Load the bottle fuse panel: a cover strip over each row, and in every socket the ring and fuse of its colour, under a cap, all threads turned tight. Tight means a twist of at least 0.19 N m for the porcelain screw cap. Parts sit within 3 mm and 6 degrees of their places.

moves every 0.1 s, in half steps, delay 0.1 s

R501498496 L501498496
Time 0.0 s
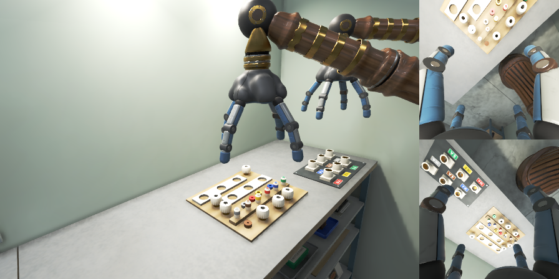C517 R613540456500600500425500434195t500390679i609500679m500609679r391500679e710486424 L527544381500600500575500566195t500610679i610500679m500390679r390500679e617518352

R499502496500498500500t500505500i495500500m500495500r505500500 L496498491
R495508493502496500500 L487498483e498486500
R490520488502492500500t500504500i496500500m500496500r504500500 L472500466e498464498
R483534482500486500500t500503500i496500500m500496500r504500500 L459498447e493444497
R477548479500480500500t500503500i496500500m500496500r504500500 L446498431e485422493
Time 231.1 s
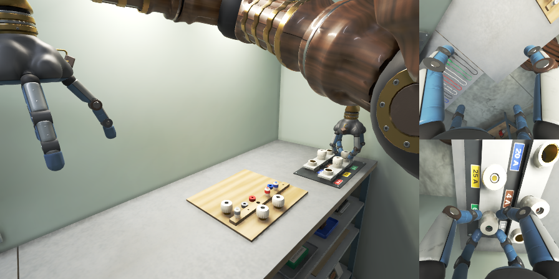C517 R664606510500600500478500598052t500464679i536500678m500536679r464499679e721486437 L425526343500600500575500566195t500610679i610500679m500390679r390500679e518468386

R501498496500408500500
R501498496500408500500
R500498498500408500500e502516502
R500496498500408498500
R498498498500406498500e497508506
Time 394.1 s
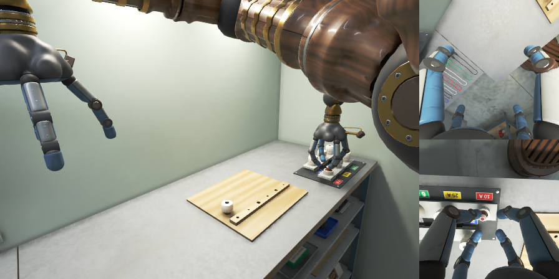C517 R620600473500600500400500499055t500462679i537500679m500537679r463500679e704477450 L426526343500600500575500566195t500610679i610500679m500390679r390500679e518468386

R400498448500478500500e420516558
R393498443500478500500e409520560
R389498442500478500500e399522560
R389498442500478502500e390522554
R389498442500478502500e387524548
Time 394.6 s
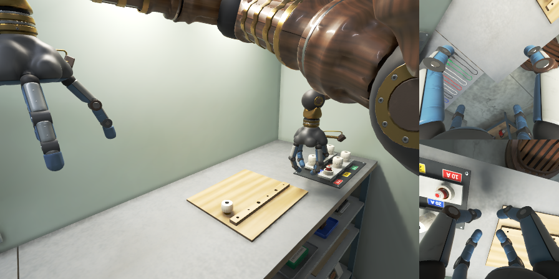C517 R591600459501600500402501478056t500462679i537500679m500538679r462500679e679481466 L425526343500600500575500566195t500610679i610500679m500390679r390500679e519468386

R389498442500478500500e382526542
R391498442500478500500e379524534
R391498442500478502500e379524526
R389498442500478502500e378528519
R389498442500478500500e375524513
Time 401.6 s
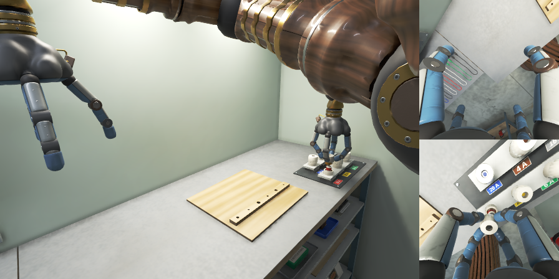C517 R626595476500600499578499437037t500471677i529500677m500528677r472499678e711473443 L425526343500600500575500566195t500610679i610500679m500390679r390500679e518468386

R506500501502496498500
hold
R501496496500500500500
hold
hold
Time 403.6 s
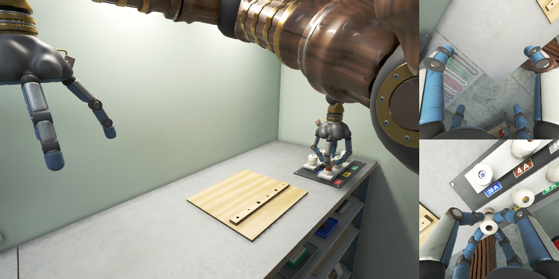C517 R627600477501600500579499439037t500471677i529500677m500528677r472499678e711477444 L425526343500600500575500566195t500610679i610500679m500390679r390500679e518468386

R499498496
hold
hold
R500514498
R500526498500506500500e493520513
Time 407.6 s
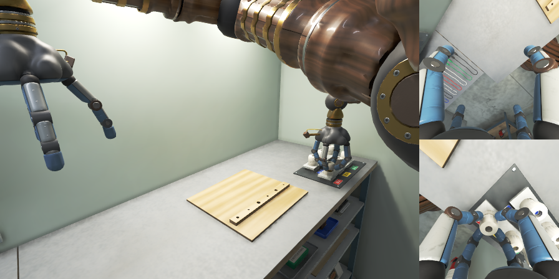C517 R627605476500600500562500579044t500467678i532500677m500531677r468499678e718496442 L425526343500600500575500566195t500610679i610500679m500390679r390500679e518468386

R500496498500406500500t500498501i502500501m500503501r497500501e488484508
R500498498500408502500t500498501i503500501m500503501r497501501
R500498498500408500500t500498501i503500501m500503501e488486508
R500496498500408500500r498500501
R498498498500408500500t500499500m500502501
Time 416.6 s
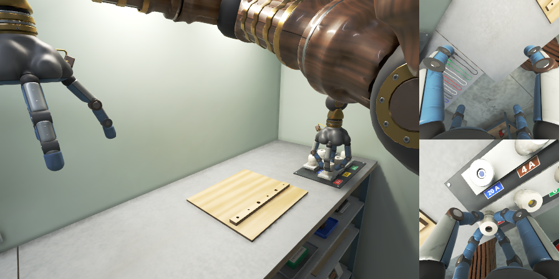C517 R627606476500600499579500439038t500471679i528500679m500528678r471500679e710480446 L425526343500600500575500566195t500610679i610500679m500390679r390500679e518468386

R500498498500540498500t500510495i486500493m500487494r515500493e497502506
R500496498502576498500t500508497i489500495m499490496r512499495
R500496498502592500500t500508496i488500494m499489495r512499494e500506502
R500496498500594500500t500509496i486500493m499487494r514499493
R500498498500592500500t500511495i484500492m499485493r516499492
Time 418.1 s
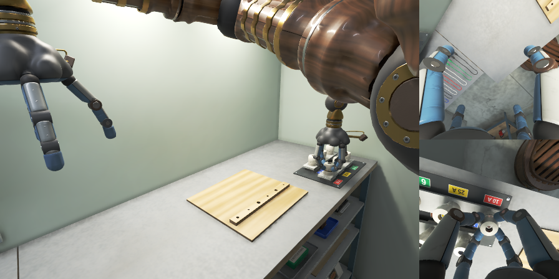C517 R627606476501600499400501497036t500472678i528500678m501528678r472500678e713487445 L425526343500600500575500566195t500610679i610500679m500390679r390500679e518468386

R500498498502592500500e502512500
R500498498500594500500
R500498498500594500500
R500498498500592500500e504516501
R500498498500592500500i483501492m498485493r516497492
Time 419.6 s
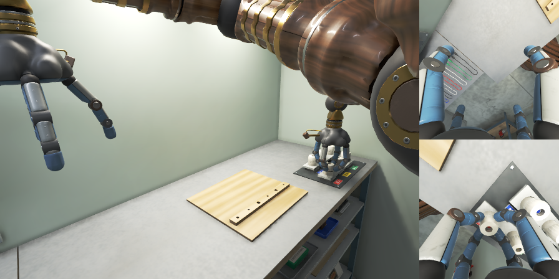C517 R627607477500600500588500547038t500471679i528500678m500528678r471500679e719501442 L425526343500600500575500566195t500610679i610500679m500390679r390500679e518468386

R501498496500514500500t500499500i502500500m500502500r499500500e497502504
R501498496500442500500t500498499i502500499r498500499
R500498498500412498500t500498500i502500500m500503500e488480512
R498500498500406500500t500495500i506500500m500506500r494500500
R498496498500406500500r495500500e488480510
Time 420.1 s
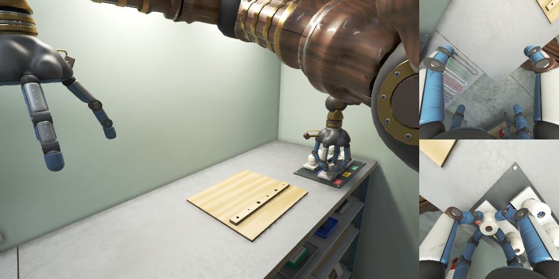C517 R627607477501600499562500579046t500467679i532500679m500532678r468500679e718498442 L425526343500600500575500566195t500610679i610500679m500390679r390500679e518468386

R501496496500406500500m500504501
R501498496500406500500e493482507
R500498498500408502500
R498498498500408500500e490484508
R498498498500408500500
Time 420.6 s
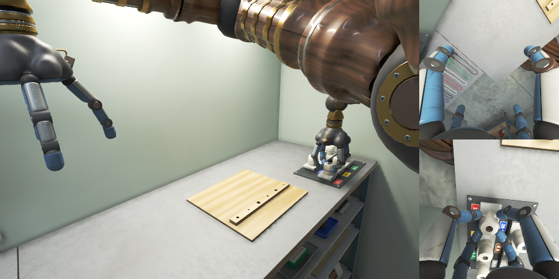C517 R627607476500600500477500597053t500464679i536500679m500536679r464500679e716493443 L425526343500600500575500566195t500610679i610500679m500390679r390500679e518468386

R500498498500406500500e488484508
R500498498500406500500
R499496496500408500500
R501496496500408500500e491486506
R500498498500408500500
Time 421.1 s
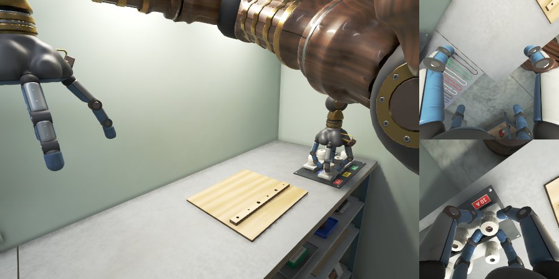C517 R627607476500600500410500543053t500464679i537500679m500536679r464500679e715489444 L425526343500600500575500566195t500610679i610500679m500390679r390500679e518468386

R498498498500408500500e486488510
R498498498500406500500
R500498498500406500500e488488508
R502498498500408500500
R500498498500408500500
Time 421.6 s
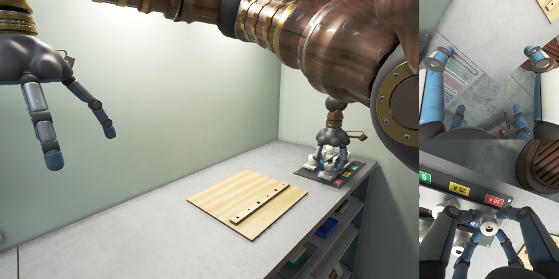C517 R627607477500600500410500456053t500464679i537500679m500536679r464500679e713485445 L425526343500600500575500566195t500610679i610500679m500390679r390500679e518468386

R499498496500408500500e491492506
R499498496500406500500
R501496496500406500500t500506500i495500500m500494500r505500500e489490506
R500496498500408500500t500511500i489500500m500489500r510500500
R500498498500414500500t500503499i495500499m500495498r504500499e491492506
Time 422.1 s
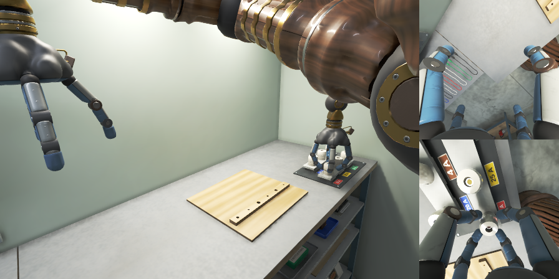C517 R627607476501600499478500402043t500469679i532500679m500532679r468500679e711482446 L425526343500600500575500566195t500610679i610500679m500390679r390500679e518468386

R500498498500446500500t500501500i499500500m500498500r501500500
Rt500503499i497500499m501496499r503500499
Rt500509497i490500496m501489496r510500496
Rt500512495i483500493m501483492r516500493
R500498498502508500500t500515493i480500490m500479489r520500490
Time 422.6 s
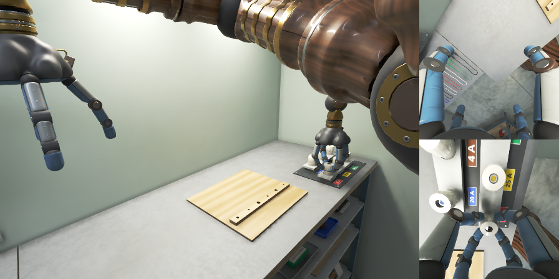C517 R627607477501600499501499400037t500472679i528500678m499529679r471500678e710481446 L425526343500600500575500566195t500610679i610500679m500390679r390500679e518468386

R500498498502540500500t500515493i480500490m500478489r521501490
R501498496500576500500i480500490m500477489e502510502
R501498496500592500500r520499490
R500498498500594500500
R500498498500594500500e500512502
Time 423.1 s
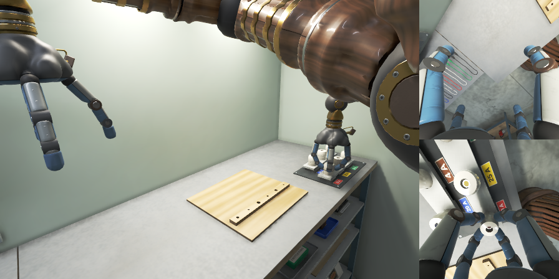C517 R627607477500600500439500420036t500473678i528500678m500528679r472500678e712484446 L425526343500600500575500566195t500610679i610500679m500390679r390500679e518468386

R500498498500594500500
R500498498502594498500
R500498498502594498500e502514502
R500498498500594500500i479501489m498477488
R500498498500594500500e504514501
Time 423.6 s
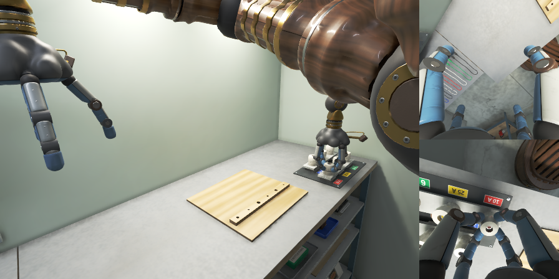C517 R627607477500600500400500498036t500472678i528500678m501528679r472500678e714487445 L425526343500600500575500566195t500610679i610500679m500390679r390500679e518468386

R500498498500594500500
R500498498502594500500e502514500
R500498498502594500500
R500498498500594498500
R500498498500594498500i479502489r520498490e499516504
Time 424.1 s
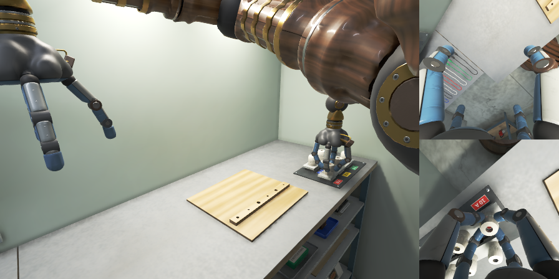C517 R627607476500600500437501578036t500472678i528500678m500528679r472500678e715492444 L425526343500600500575500566195t500610679i610500679m500390679r390500679e518468386

R500498498500594500500
R500498498502594500500e504516499
R500496498502594500500
R500498498500594500500e502518500
R500498498500594500500
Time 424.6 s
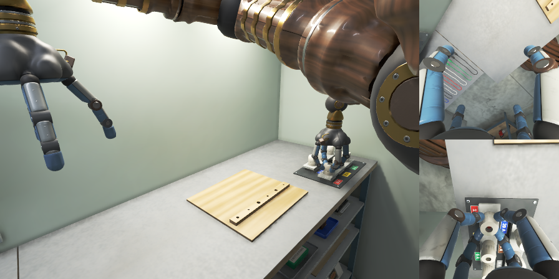C517 R627607476500600500522500598036t500472679i528500678m500528678r472500678e717496443 L425526343500600500575500566195t500610679i610500679m500390679r390500679e518468386

R500496498500594498500e500520502
R500496498502594498500
R500496498502594500500t500515492i479505489m495478488r519497490e505520497
R500496498500588500500
R500496498500556500500i480510490m490479489r519492490
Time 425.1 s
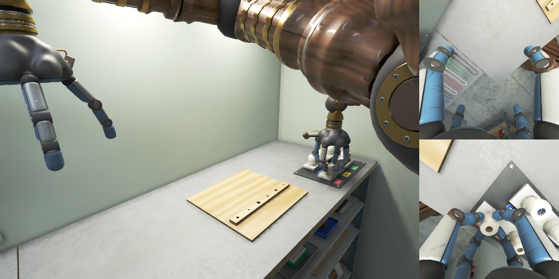C517 R627607476500600499589500546035t500472679i527493677m507527678r473506677e719501442 L425526343500600500575500566195t500610679i610500679m500390679r390500679e518468386

Ri481514490m486479489r518487490
Ri483516491m484479489r520483490
hold
Rt500512495i487508494m492483492r517490493
Rt500504498i496504498m496495498r506496498
Rt500499500i500499500m500501500r499500500
Ri501500500m500501500
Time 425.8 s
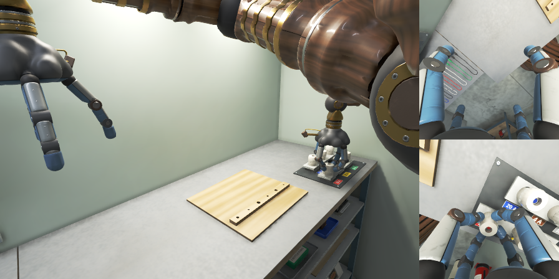C517 R627607477500600500592500539036t500471679i526494677m507527678r471508678e719502441 L425526343500600500575500566195t500610679i610500679m500390679r390500679e518468386

Rt500499500i501501500m499502500r498500500
Rt500499499i502501499m499502499r498500499
Rt500495499i505502500m498507500r494498500
Rt500493499i509505500m496507500r494495500
Rt500494500i508506501m495506501r495494501
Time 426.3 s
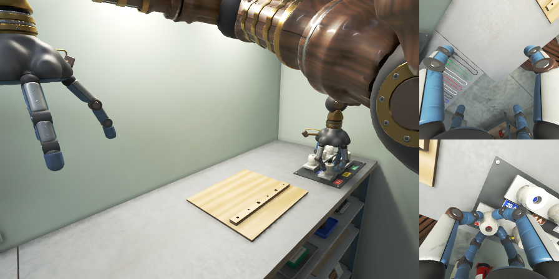C517 R627607477500600500592500538046t500467678i531494678m506532678r467507678e719502441 L425526343500600500575500566195t500610679i610500679m500390679r390500679e518468386

Rt500497501i505504501m496503501r497495501
Ri501502501m497502501
Rr499498500
Ri500501500r499499500
Ri500501500
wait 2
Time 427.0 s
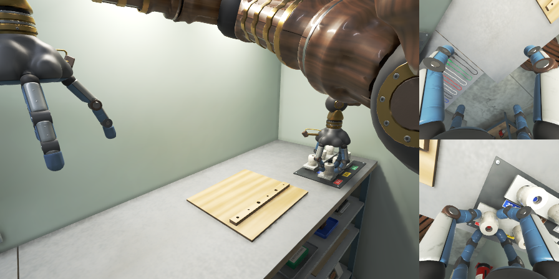C517 R627607477500600500592500538055t500462679i537500679m501537679r463500679e719502441 L425526343500600500575500566195t500610679i610500679m500390679r390500679e518468386

R500488498
R500476498
R499460496e493472503
R495448495500494500500
R482440488500474500500
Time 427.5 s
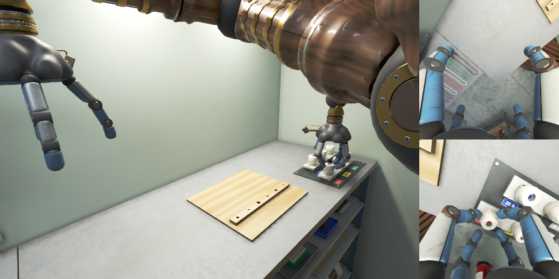C517 R627599476500600500592500540055t500462679i537500679m500537679r463500679e719496441 L425526343500600500575500566195t500610679i610500679m500390679r390500679e518468386

R465440479500452500500
R441440466500438500500e459462533
R422442459500432500500
R413442453500430500500
R417446454498430500500
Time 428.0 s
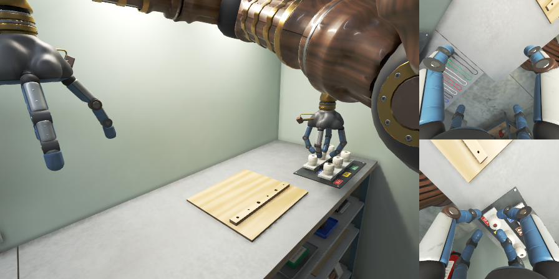C517 R610583468500600500555499584055t500462679i537500679m500537679r463500679e709487449 L425526343500600500575500566195t500610679i610500679m500390679r390500679e518468386

R430458460498430500500e441482542
R447474469500434500500e451490533
R465486479500444500500e465502524
R478494486498458502500e481508515
R489498492498478502500
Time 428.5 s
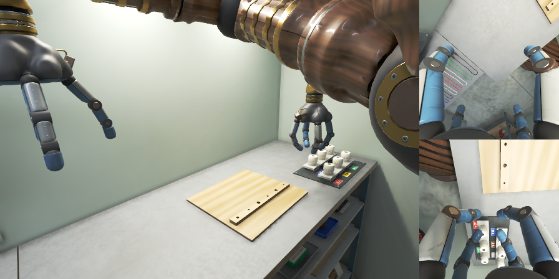C517 R597577461501600500501500600055t500462679i537500679m500537679r463500679e698484456 L425526343500600500575500566195t500610679i610500679m500390679r390500679e519468386

R497498495500494500500
hold
hold
hold
hold
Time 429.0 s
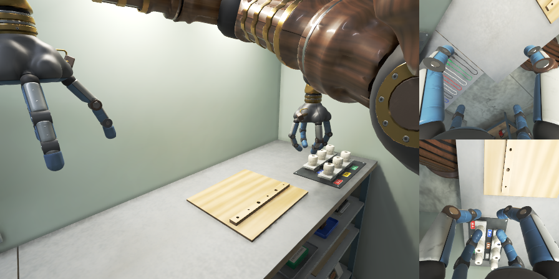C517 R596577461501600500498500600055t500462679i537500679m500537679r463500679e698484457 L425526343500600500575500566195t500610679i610500679m500390679r390500679e519468386

hold
hold
hold
hold
hold
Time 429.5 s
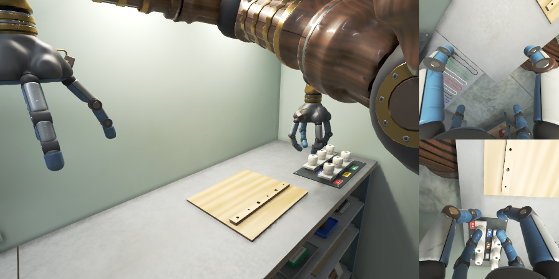C517 R596577461501600500498500600055t500462679i537500679m500537679r463500679e698484457 L425526343500600500575500566195t500610679i610500679m500390679r390500679e519468386

done
